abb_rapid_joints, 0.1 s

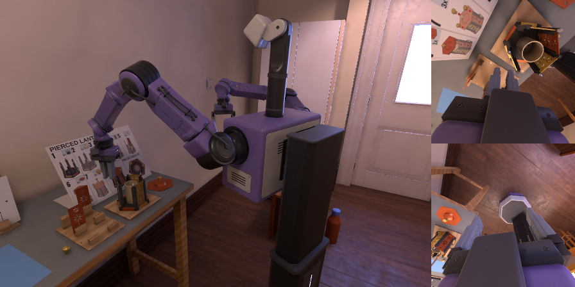R joints 108 44 88 101 64 121 -135, 488 -159 267, 0 0 -100, -48 -88 0, 94. L joints 149 29 -9 92 -7 -63 -37, 502 443 163, 0 -1 -100, -71 -71 1, 16. Torso joints 785. Base. Camera -436 672 607, 72 -61 -33, -64 -77 1
T_ROB_R: MoveAbsJ [108.4,43.6,87.8,100.9,63.7,120.9,-134.6], vmax, fine, tool0;
T_ROB_R: g_MoveTo 94.0;
T_ROB_L: MoveAbsJ [149.2,29.4,-8.8,92.2,-7.4,-62.5,-36.6], vmax, fine, tool0;
T_ROB_L: g_MoveTo 15.5;
Set_torso [785.2];
Set_base [0.0,0.0,0.0];

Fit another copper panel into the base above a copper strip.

T_ROB_R: MoveAbsJ [108.4,43.6,87.8,100.8,63.7,121.0,-134.7], vmax, fine, tool0;
T_ROB_L: MoveAbsJ [146.3,36.2,-7.5,83.4,-10.5,-67.8,-49.7], vmax, fine, tool0;
Set_base [0.1,0.0,0.0];
